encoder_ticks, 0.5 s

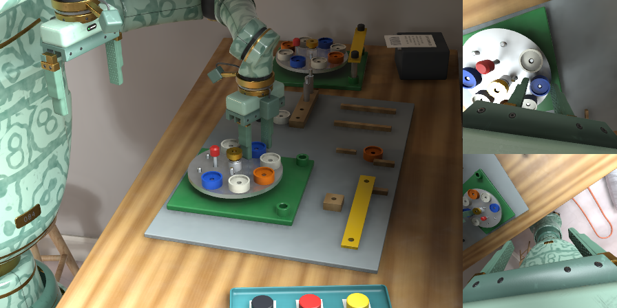R joints 137 12 -87 102 -90 113 -125, 349 12 294, 0 0 -100, 0 -100 0, 110. L joints 88 70 -78 117 123 -112 73, 435 335 63, 0 -1 -100, 18 98 -1, 45. Torso joints 267. Base. Camera 1135 -722 794, -50 70 -51, 82 57 -4
3607,2180,1062,3205,1025,3336,624,110,3045,2846,1165,3384,3451,770,2882,45,267,0,0,2048

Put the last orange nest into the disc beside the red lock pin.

3607,2179,1061,3203,1025,3336,623,110,3086,2832,1184,3297,3513,702,2808,50,267,0,0,2048
